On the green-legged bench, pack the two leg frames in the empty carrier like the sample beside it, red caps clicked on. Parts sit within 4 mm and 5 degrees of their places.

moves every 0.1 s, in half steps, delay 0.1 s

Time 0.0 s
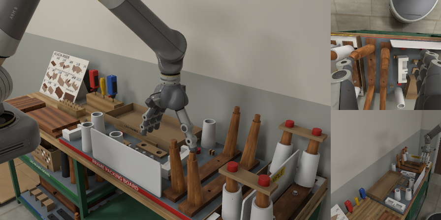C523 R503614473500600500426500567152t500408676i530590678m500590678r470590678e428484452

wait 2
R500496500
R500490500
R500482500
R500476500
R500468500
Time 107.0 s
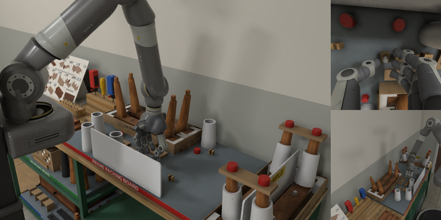C523 R485661527495600504426493566027t500474676i530524678m500524678r470524678e468502487

R500518500
R500510500
hold
hold
Rt500505500i500496500m500496500r500496500
Rt500511500i500489500m500489500r500489500
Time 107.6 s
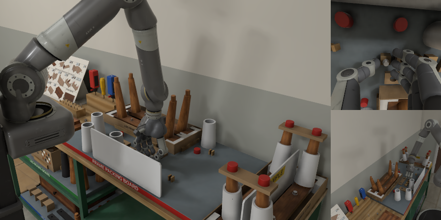C523 R485665527495600504426493567026t500474676i530524678m500524678r470524678e470505489

Rt500503499i500499500m500499500r500499500
Rt500503500i500498500m500498500r500498500
Ri500499500m500499500
Rt500505499i500496500m500496500r500497500
Rt500503500r500497500
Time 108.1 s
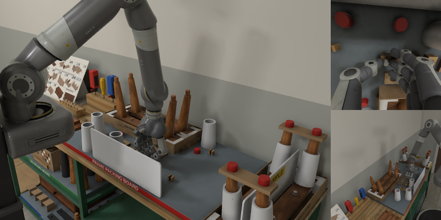C523 R485664527495600504426493566014t500481676i530518678m500518678r470518678e470505489

Rt500501500i500500499m500499500r500499500
Rt500502499i500500499m500498499
Rt500504498i500499499r500499499
Ri500498500m500497499r500498499
Rm500496499
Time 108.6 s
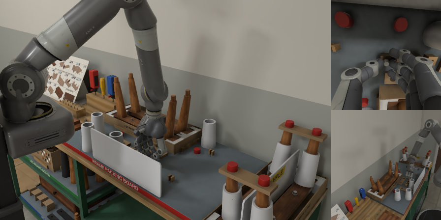C523 R485664527495600504426493566011t500483675i530515677m500517678r470515677e470505489

R500496500t500503499
R500480500t500504499i500499500
R500462500t500505499i500499500m500495499r500499500
R498442499i500498500m500494498r500498500
R500428500
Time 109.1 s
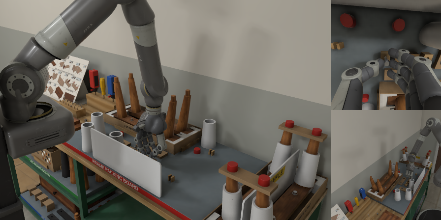C523 R485658527495600504426493566009t500485675i530514677m500517679r470514677e468502487

R500414500500500500500t500505498i500498499m500493497
R500404500r500498499
R501400506
R502402514499504502500m500493498r500499500
R508408533499508502500
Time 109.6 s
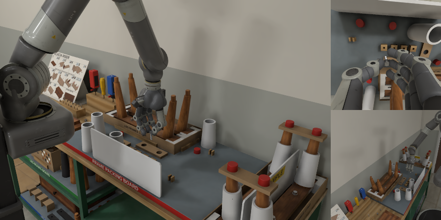C523 R485630528496600504426494567009t500485675i530511676m500517678r470512676e450485475

R513416554500512500500
R517436573502516501500
R522452587500520503500
R525466596499522502500
R525474599500524500500
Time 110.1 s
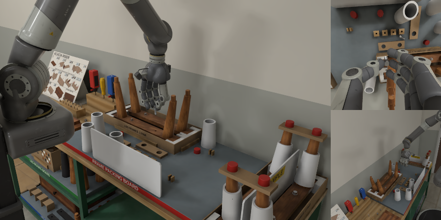C523 R490614549496600505438494578009t500485675i530511676m500517679r470512677e447484482

R522478600500524500500
R522478597500522500500
R523478598501522498500
R523478598501524498500
R523480598501524498500
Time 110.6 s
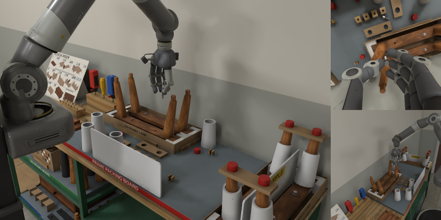C523 R496608573497600505456494589009t500485675i530511676m500517679r470512677e452491494

R522486597503522500500m500492497
R521506591503520500500
R520530583501520498500
R515556562501516498500
R511574540501510498500
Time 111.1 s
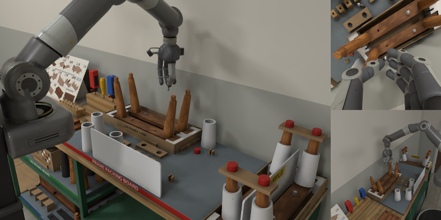C523 R501612600498600506476494597009t500485675i530511676m500517678r470512677e458507515

R506582519
R504586505
R500586500
R500584497
R500582497
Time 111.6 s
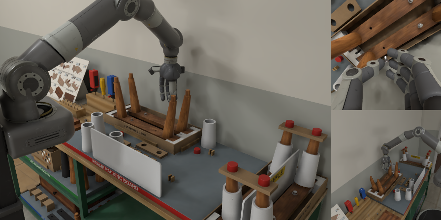C523 R502633602498600506478494597009t500485675i530511676m500517678r470512677e462517521

R500578497
R500564500
R500546500
R500524500
hold
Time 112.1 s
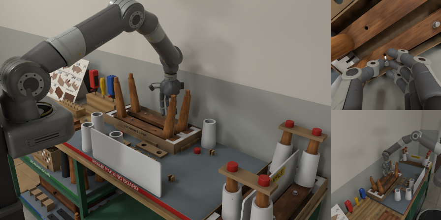C523 R502651602498600506478494597009t500485675i530511676m500517678r470512677e465527525

hold
hold
hold
R501510498
R500518497
R500518497
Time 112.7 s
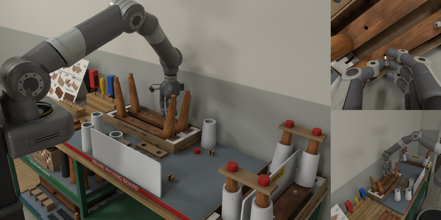C523 R502653602499600506478493597009t500485675i530511676m500517678r470512677e466528525

R500512500
R500512500
R500512500t500504499m500491496
R500508500
hold
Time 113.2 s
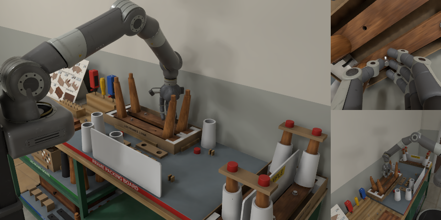C523 R502656602499600506478494597009t500485675i530511676m500517678r470512677e466530526

hold
R501510498t500504499m500494498e508508496
R501520498t500501500m500498500
R500520500t500499500i500501500m500501500r500501500
R500512500t500498500i500503500m500502500r500503500
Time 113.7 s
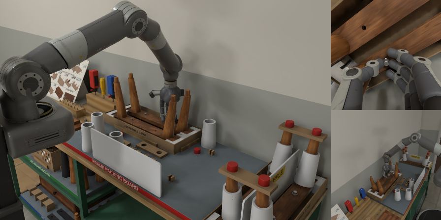C523 R502659602499600506478493597011t500483676i530512676m500517678r470512677e468533526

R498498499t500497499i500504500m500503499r500504500
R500484500t500496499i500505500m500504499r500505500
R500476500t500495500i500506501m500503500r500506501
R498478499t500495501r500505501
Ri500504502r500504501
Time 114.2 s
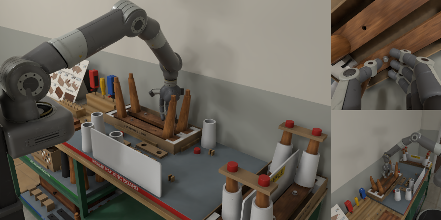C523 R502656602499600506478493597020t500478675i530519677m500521678r470519678e467530525

Ri500503501
R502500501t500499500
hold
Rt500499500i500501500r500502500
Rt500490503i500514504m500510503r500515504
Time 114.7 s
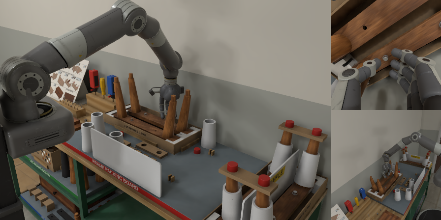C523 R502655602499600506478493597022t500476676i530521678m500522678r470521678e467530525

Rt500469507i500547505m500532506r500547505
Rt500446504i500577493m500551504r500577493
Rt500443497i500581477m500551498r500581477
Rt500458493i500556475m500538493r500555475
Rt500479494i500524486r500527483
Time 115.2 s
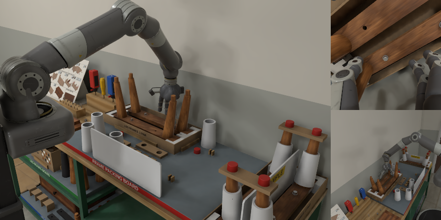C523 R502655602499600506478493597131t500422681i530607670m500577682r470606670e467530525

R502498501t500490496i500511492m500509497r500516488
Rr500511491
R504494505t500501499m500496500r500512489
R504478505t500511499m500487500r500510491
R504456505t500511500m500488500
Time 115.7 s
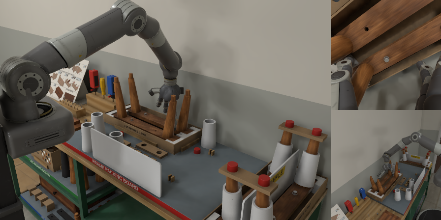C523 R502655601498600505476494597152t500411676i530623658m500586678r470615665e467530525

R504432505t500510499m500489499
R505414503t500508500m500489500
R505402503t500507500m500488500r500510491
R505396503t500507500m500488500
R504392505t500507500m500488500
